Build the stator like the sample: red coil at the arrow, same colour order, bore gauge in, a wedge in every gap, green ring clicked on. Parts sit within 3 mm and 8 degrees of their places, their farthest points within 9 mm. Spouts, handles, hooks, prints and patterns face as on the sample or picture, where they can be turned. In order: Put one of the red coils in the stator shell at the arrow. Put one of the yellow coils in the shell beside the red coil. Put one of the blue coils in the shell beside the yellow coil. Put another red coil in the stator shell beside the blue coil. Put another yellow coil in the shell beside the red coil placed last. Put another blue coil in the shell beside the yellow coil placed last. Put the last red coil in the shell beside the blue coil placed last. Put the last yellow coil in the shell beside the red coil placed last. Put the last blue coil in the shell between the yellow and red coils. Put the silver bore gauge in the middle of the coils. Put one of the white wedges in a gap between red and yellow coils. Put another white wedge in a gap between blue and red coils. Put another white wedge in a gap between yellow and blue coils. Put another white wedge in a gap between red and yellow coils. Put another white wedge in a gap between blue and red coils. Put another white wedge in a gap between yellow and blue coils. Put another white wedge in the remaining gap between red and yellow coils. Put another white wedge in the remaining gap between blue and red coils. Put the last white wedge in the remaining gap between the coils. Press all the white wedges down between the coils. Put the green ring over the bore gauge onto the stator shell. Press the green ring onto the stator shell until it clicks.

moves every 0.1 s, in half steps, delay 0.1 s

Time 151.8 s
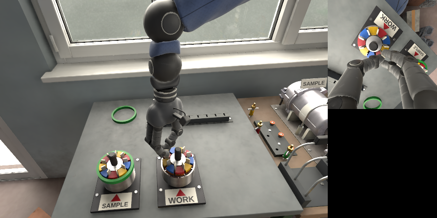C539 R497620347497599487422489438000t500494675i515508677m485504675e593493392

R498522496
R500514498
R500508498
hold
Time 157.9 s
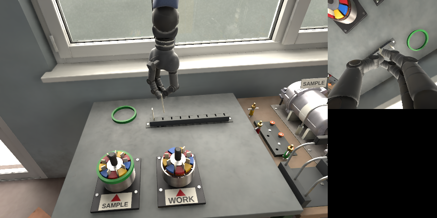C539 R496598394492600501415492553000t500494675i515507678m485503675e607484393

R521470365502454504500
R523490361504454504500e518494499
R519498367504454506500e514496501
R517500377502458506500e508506500
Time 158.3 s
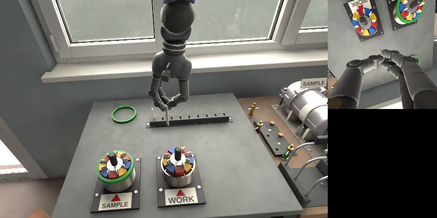C539 R501595366487599502403487521000t500494675i515507678m485503675e612482392

R514508403502468504500
R510522436502478502500
R503532466500488500500
R501536486t500518491i500480490
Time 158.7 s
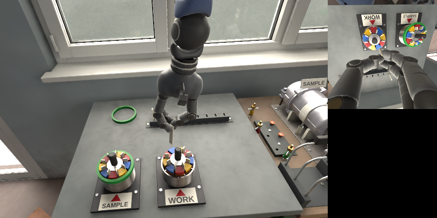C539 R503599351485599501401484503000t500494675i515507678m485503675e611486392

R500528496
R500512496
hold
hold
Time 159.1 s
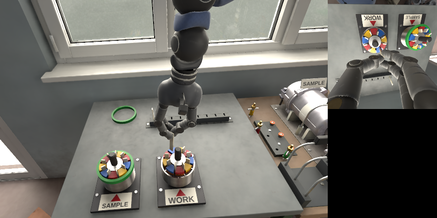C539 R503603351485599501401485503000t500494675i515507678m485503675e610489392

hold
R500500498498502502500
R500502498496504506500
R500504498
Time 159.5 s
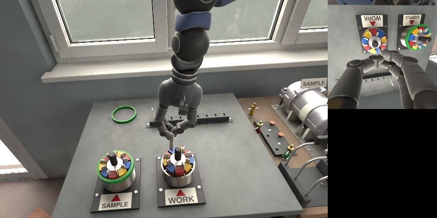C539 R503603351483599499402483505000t500494675i515507678m485503675e613490392

R500504496498500502500
R498508498498500500500
R496512500498500498500
R492514502494500492500e480502501
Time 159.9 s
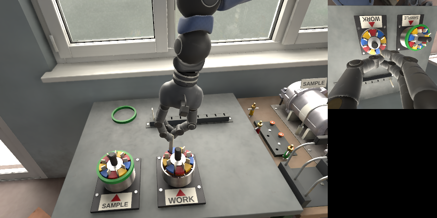C539 R503606351483598498402483505000t500494675i515507678m485503675e613492392

R488514506490500488500e470502501
R490508504492500492500e482502501
hold
hold
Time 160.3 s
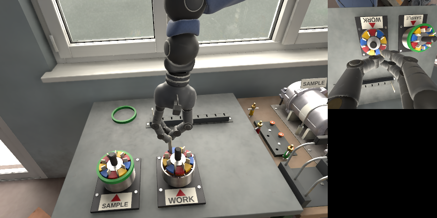C539 R501608352488599492401489506000t500494675i515507678m485503675e609491392

hold
R498512498500496500500
R496528500500492498500
R498536498500490498500
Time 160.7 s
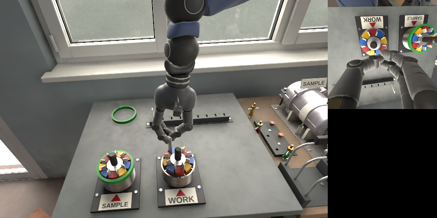C539 R501611352489599492401489503000t500494675i515507678m485503675e608493392

R498536496500490500500
R500536496500494500500
R500534498500496500500
R500526498
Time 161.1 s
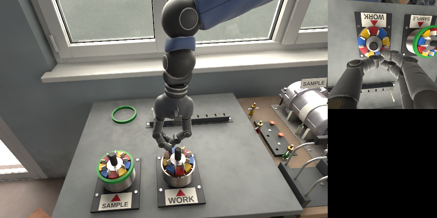C539 R501619352490599490401490498000t500494675i515507678m485503675e607498392

R500520498t500517491i500479489
R500512496
R498508496e500502500
hold
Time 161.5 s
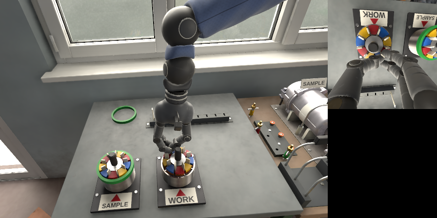C539 R501623352490599490401489498000t500494675i515507678m485503675e606500392

hold
R500498498
hold
Rt500513494i500484492m500491496
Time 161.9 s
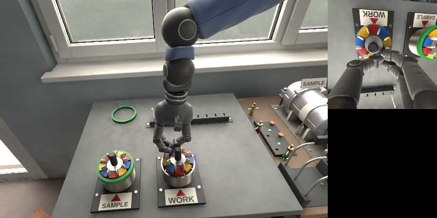C539 R501623352490599491401489498000t500494675i515507678m485503675e606500392

R500498498502496500500t500504498i500494498m500497499
R500498498502490500500t500499500i500501500m500501500
R498498496502490502500t500498500i500502500m500502500
R498496498502490502500t500497500i500503500m500503500
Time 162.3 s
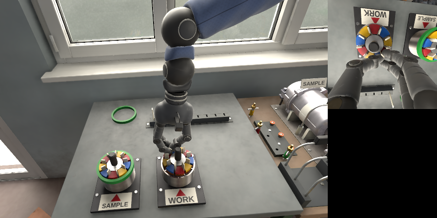C539 R501623352489599491401489493000t500492675i515509678m485505676e606499392

R500484498500494500500t500496500i500504500m500504500
R500466498t500491501i500508500m500509501
R496446504500504500500t500492501m500509502
R493436516500508498500t500494501i500504500m500508502e508460504
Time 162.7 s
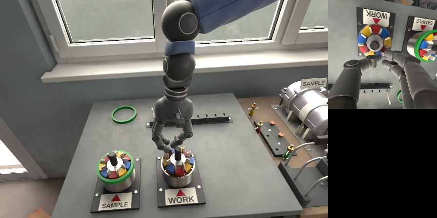C539 R501616353489599491401488491007t500484676i515516678m485512677e607496392

R486452543500518496500e496468502
R477472571502530494500e492480502
R470490595502542494500t500499500m500502500e482496501
R464494613502550494500e478498501
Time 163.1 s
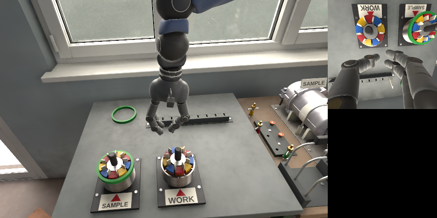C539 R496610367491599493401492512012t500482676i515517678m485517678e605491392

R462496621502554494500e470500499
R464498617502552494500e462504499
R464496613504550496500e456504500
R468500601506546496500e460510497
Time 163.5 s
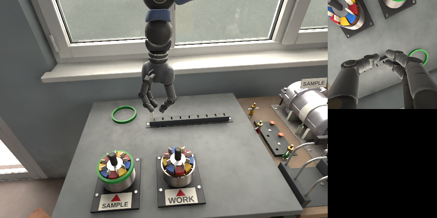C539 R488610394494600496413497549013t500481676i515517678m485518678e597491392

R475500579506534498500e466510497
R484510551504524498500e470514497
R491522522504512500500e484518497
R496526506
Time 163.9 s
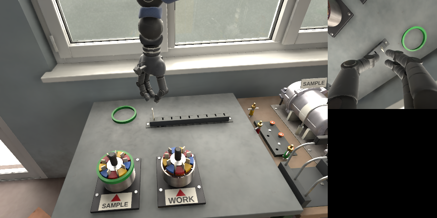C539 R484612407495600499424497565014t500481676i515517678m485518678e591493392

R500518498
hold
hold
hold
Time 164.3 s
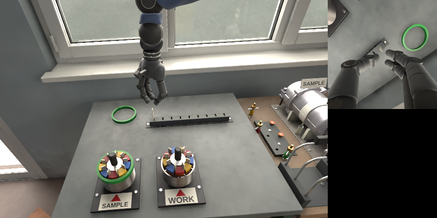C539 R484615407495600499424496565014t500481676i515517678m485518678e591494392

R498506494
R498514492
R500522492
R500524494t500504500i500495500m500496500
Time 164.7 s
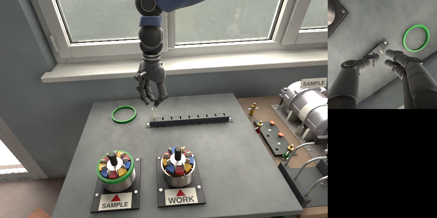C539 R484618406495600499424496565014t500481676i515517678m485518678e590496391

R500524496
R498522498t500504500i500495500m500496500
R500518498t500504500i500494500m500495500
R500514496t500504500i500495500m500495500
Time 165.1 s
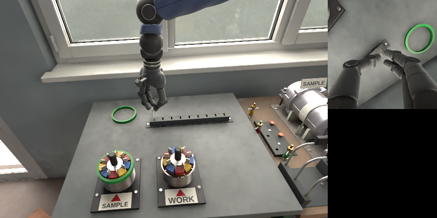C539 R484624406495600499424496565004t500486676i515512678m485513678e589499391

R500506496t500504500i500495500m500495500
Rt500504500m500495500
R500498498t500504499i500496499m500497499
Rt500512494i500489495m500492496
